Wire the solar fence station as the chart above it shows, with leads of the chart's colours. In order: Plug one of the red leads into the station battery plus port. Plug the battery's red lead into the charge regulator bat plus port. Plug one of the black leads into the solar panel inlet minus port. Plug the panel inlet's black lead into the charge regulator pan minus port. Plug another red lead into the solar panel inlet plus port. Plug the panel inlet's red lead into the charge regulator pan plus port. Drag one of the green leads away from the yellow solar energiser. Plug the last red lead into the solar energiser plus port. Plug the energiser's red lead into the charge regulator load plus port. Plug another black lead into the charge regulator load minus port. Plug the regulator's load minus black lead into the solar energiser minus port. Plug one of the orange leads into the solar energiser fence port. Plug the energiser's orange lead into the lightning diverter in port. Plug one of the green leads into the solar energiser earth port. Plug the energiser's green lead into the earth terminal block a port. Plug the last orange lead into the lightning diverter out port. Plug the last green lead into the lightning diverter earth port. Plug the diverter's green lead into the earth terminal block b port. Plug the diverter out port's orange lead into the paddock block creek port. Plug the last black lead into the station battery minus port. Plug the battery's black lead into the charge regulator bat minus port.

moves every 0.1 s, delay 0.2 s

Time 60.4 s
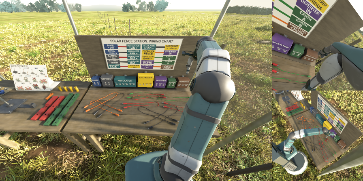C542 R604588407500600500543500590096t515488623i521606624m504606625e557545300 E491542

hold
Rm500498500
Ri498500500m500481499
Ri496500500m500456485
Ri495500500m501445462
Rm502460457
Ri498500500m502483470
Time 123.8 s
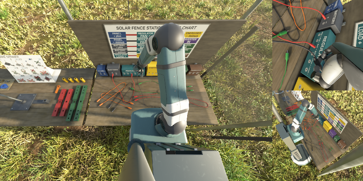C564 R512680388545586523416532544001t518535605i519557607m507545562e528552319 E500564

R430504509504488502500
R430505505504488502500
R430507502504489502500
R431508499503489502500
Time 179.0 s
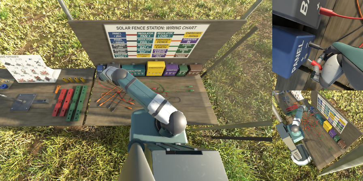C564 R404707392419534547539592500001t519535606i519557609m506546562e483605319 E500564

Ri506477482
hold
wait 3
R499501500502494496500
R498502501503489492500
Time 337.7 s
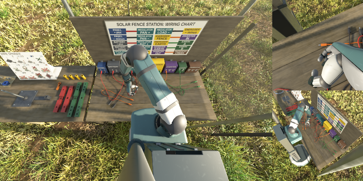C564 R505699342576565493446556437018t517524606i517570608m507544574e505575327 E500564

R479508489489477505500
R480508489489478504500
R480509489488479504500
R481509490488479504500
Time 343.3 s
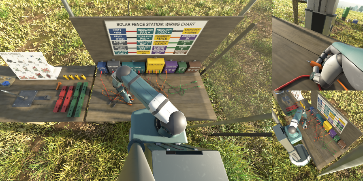C564 R493726331551586509516501401001t518533606i519555608m507544570e488604324 E500564

R549472495512524494500t501513493i503484490m500500497
R557470495516532492500m500500497
R557470497517538489500t502516490i504482487m500500497
R555472499517542488500t503518488i504480485
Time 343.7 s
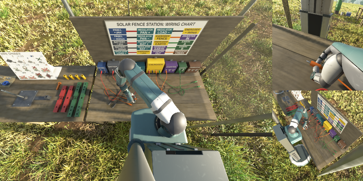C564 R502719330555583508503508400001t518534606i519556609m507544567e495592327 E500564

R551475502517543487500t503520487i505478484m500501498
R546477504516544487500t503522485i506476482
R542479505514544486500t503521486i505478483
R539481506513545486500t502517489i504481486
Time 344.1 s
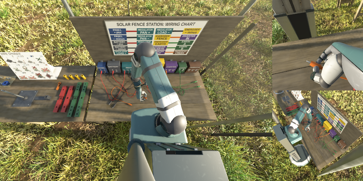C564 R528706328568573490448538423001t518534606i518556609m507544563e517575333 E500564

R537483507512545486500t502513492i504484489m500501499
R535484509512545486500t501509494i502487492
R533485511511545486500
R532486511510546487500
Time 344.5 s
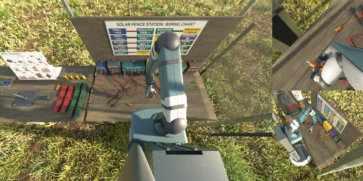C564 R546697330564564458424561477002t518534606i519556609m507545562e538564332 E500564

R531488512509546487500
R531489514509546487500
R530489516509546488500t502511493i500486491m500499501
R529490517509546488500
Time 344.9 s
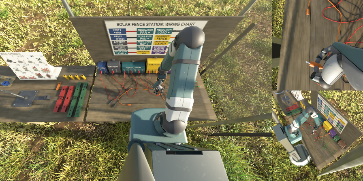C564 R560691333539562432442574534002t517534607i521556609m507546562e555557327 E500564

R528492518509546489500t503514492i501483489
R527494520509546490500t503516490i503482487
R527496523509547491500t503518488i504480485
R527497526510547492500t504520486i505478483
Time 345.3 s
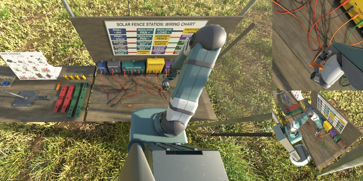C564 R570688339505567426483574565002t517534607i519556609m507545563e565553320 E500564

R527499529511547493500t504522485i506477482
R526502531512547494500i506477482
R522505531512541496500
R516507528510532497500
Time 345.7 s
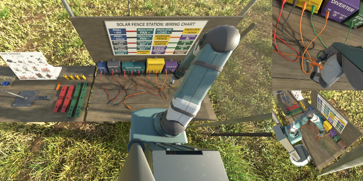C564 R582687351465579450545561564001t518534606i518556609m507545563e571551316 E500564

R512508524509526499500
R511508522508523499500
R511508524509522500500
R510511526509521500500
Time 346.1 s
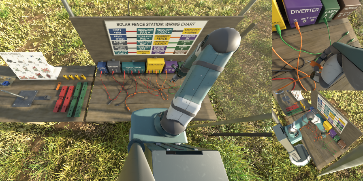C564 R589690364451585483575551541001t518534606i518556609m507545563e574554317 E500564

R509513528509520501500
R508514528508519501500
R507514528508517502500
R506515528507515502500
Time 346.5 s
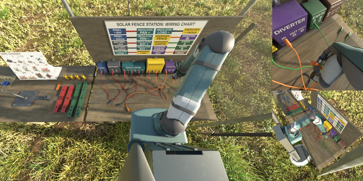C564 R593694376449586509585548523001t518534606i518556609m507545563e576559322 E500564

R504517528507513502500
R503517528507512502500
R503518529507511502500
R502520530506510502500
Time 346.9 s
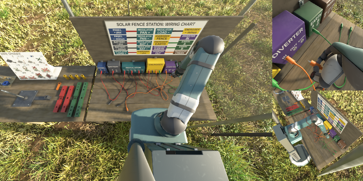C564 R595700388451582529587549508001t518534606i518556609m507545563e577567328 E500564

R501518524505508502500
R501510512
R501502503t502520486i505478483
Rt502517490i505481487m500501499
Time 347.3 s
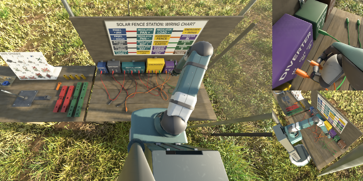C564 R596708401454578543586551500001t518534606i518556609m507545563e577578334 E500564

Rt501513493i503484490m500501498
Rt501509494i503487492
Rm499500500
Rm500500501
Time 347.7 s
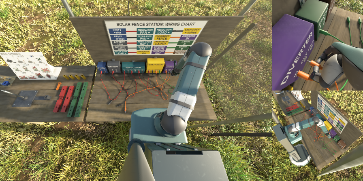C564 R597709402454577544586551499002t518534606i518556609m507546562e577579334 E500564

hold
hold
hold
hold
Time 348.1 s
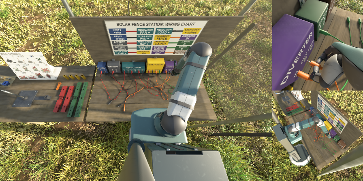C564 R597708402454577544586551499002t518534606i518556609m507546562e577579334 E500564

hold
hold
hold
R501500499501499499500
R502500499
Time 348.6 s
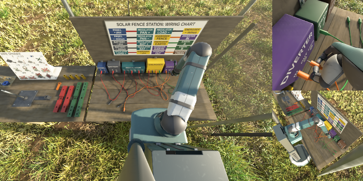C564 R597708402454577544586551499002t518534606i518556609m507546562e577578334 E500564

R501500503
R501500507
R500500508500499500500
R501500506
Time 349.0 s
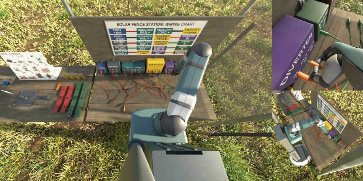C564 R597708402454577544586551501002t518534606i518556609m507546562e577579334 E500564

R501499504
Rt500512493i503484490m500499501
Rt501514492i504482488
Rt501517490i504480486
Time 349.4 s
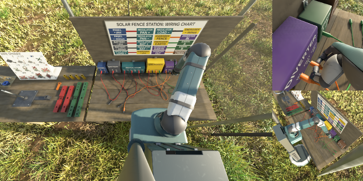C564 R597708404454577544586551501002t518534606i518556609m507546562e577580335 E500564

Rt502519488i505478484
Rt502521487i505477482
Rt503522486i506476481
hold
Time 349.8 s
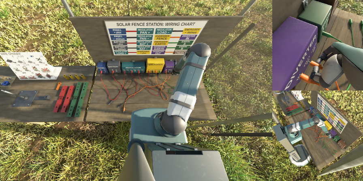C564 R597708404454577544586551501002t518534606i518556609m507545563e577580335 E500564

hold
R499500503
R499500505
R500499508
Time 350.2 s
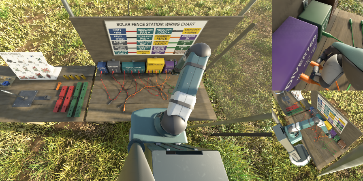C564 R597708404454577544586551501002t518534606i518556609m507545563e577580335 E500564

R500499510
R500499512501499500500
R500499512
R500499510
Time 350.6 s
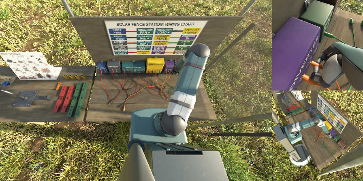C564 R597709407454577544586551501001t517534606i518556609m507545563e577581336 E500564

hold
hold
hold
hold
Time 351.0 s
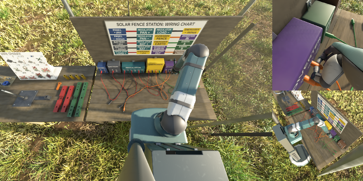C564 R597709408454577544586551501001t517535606i518556609m507545563e577582337 E500564

hold
hold
hold
hold
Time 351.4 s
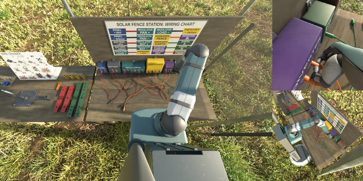C564 R597709408454577544586551501001t517535606i518556609m507545563e577582337 E500564

hold
R500498504t502512494i503486492
R500498500t501500500i500499500
R499499499t500498500i500502500
R500499499t500495500i500503499
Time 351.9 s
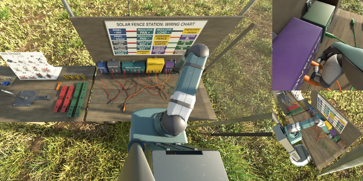C564 R597709407454577544586551501001t517535606i518556609m507545563e577581336 E500564

R502495496500500500500t499490499i499511498m500499503
R504490493500501500500t499490500i498513498m500499506
R506481490500502500500t500496500i499509499m500500506
R509473489499500499500i500502500m499500506
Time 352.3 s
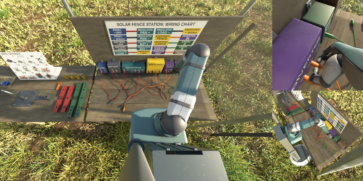C564 R598708406454577544586550502010t517529606i518562609m507544564e577580335 E500564

R518465488499491494500m499500505
R528464488499480487500i500498500m500500504
R542472487498472482500
R553483487497470478500
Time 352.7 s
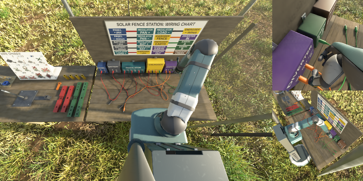C564 R602697402455579542588547504018t517525606i517570608m506544571e578571330 E500564

R560494487496470477500m500500501
R562499487495471476500
R562504486493471476500
R561507486491472475500
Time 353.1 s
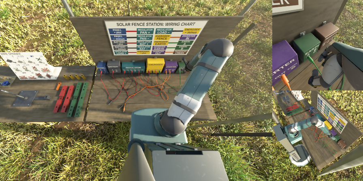C564 R623689395467592522589522540017t517525606i517569608m507544574e585567323 E500564

R561510486490472474500
R560513486489472474500
R558517487487471472500
R553520488486471472500
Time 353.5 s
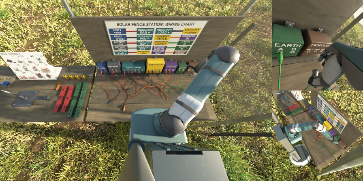C564 R649692389497600502569501572017t517525606i517569608m506544574e596574320 E500564

R540520491487474475500
R525518494489480481500
R511512497494488489500
hold
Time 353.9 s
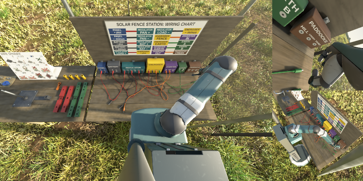C564 R672700384535593490535497594017t517525606i517569608m506544574e604585319 E500564

hold
R500499500500500500500
R500497500
R500486502
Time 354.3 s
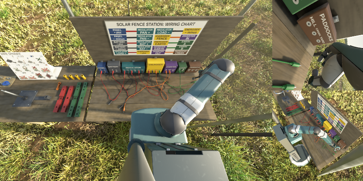C564 R675703383545588489525500597017t517525606i517569608m506544574e605589320 E500564

R500477505
R500482507500499500500
R500496507
R500503505
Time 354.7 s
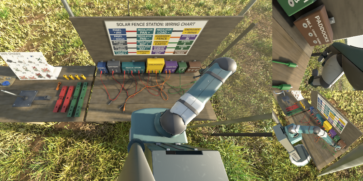C564 R675698384545588489524500597017t517525606i517569608m506544574e604585319 E500564

hold
hold
hold
B499500500
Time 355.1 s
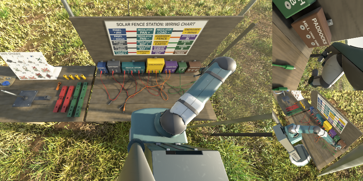C564 R675697386545588489524500597017t517525606i517569608m506544574e604586319 E500564

B490500500
B475500500
B460500500
B453500500
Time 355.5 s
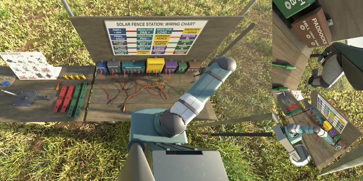C564 R675697386545588489524500597017t517525606i517569608m506544574e604586318 E500564

B456500500
B467500500
B484500500
hold
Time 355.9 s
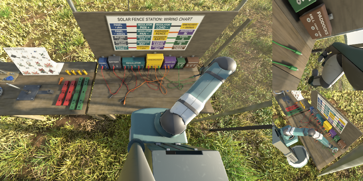C564 R675696386545588489524500597017t517525606i517569608m506544574e604586320 E500564

hold
hold
hold
R500499499
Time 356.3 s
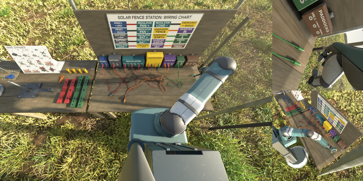C564 R675697386545588489524500597017t517525606i517569608m506544574e604586319 E500564

hold
hold
hold
R500497513500499500500
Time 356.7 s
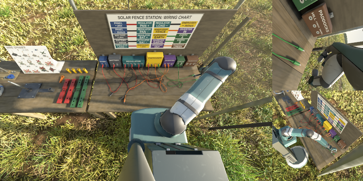C564 R675697386545588489524500597017t517525606i517569608m506544574e604586319 E500564

R499496528500497500500
R499501540500496500500
R499508543500495500500
R499516534500496500500
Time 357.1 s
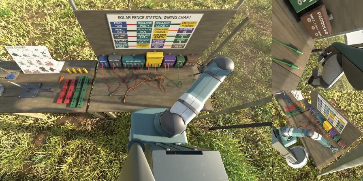C564 R675696392546588490522500598017t517525606i517569608m506544574e603588321 E500564

R499520522
R499515510
hold
hold
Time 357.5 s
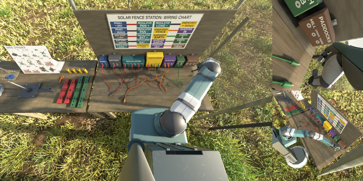C564 R675701405546589492517500599017t517525606i517569608m506544574e602602326 E500564

hold
hold
hold
R501511500
R502524501
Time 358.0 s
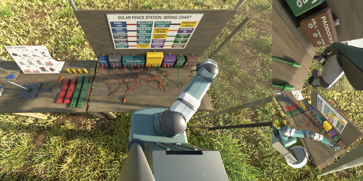C564 R675703406546589492517500599017t517525606i517569608m506544574e602604327 E500564

R502537501
R501542501
R500537500
R500527500
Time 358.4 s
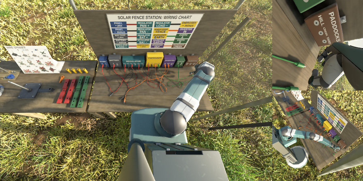C564 R676711407546589492517500599017t517525606i517569608m506544574e602613327 E500564

R500517500
R500511500
R500505500
hold
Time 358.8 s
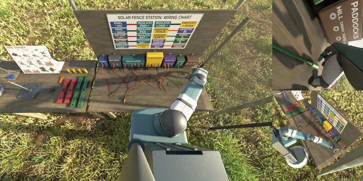C564 R676724406546589492517500599017t517525606i517569608m506544574e602627326 E500564

hold
R500501500
R500502500
R500502500
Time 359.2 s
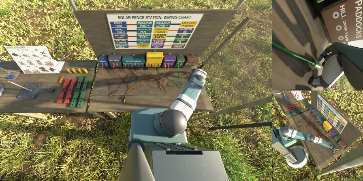C564 R676725407546588492517500599017t517525606i517569608m506544574e602629326 E500564

hold
hold
Rt501505500i501495500
hold
Ri501495500
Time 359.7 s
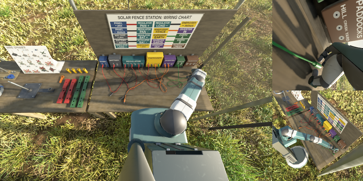C564 R676725407546588492517500599016t517525606i517569608m506544574e602629326 E500564

Ri500495500
Rt500501500i500495500
Rt500502500i500495500
Rt500503500i501495500
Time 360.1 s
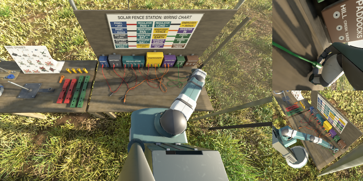C564 R676725407546588492517500599008t518530606i518562608m506544574e602629326 E500564

Rt500504500i501495500
Rt501503498i501496498
Rt501512494i502489493m500500497
Rt502520488i504482486
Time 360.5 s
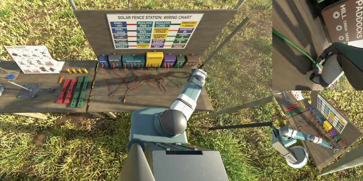C564 R676725407546588493517500599004t518532607i519558608m506544574e602629326 E500564

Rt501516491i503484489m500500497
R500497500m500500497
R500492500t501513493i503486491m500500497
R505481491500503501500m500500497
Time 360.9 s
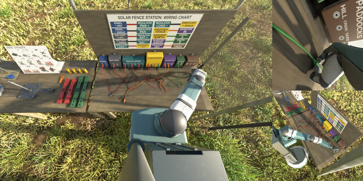C564 R676725407546589492517500599002t518534605i519558608m506544571e602629326 E500564

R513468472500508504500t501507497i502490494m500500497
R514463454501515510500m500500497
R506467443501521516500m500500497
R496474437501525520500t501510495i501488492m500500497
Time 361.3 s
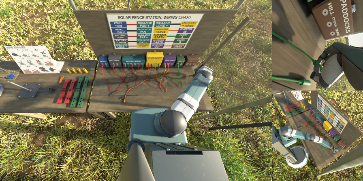C564 R679716399542590490524500597001t518535605i519558607m507544567e604617325 E500564

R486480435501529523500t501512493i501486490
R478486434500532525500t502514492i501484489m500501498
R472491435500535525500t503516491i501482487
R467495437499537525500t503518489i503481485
